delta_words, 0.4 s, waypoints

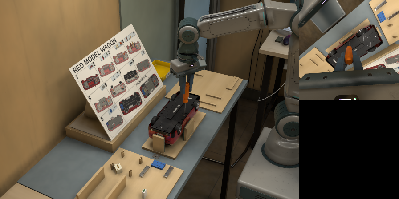R 115 765 1174, -1 100 1, -86 0 -51, 17. Camera 983, -1 57 82, 100 2 0

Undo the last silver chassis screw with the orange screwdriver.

R right 3 near 1 tipnear 1 cw 56 close 17
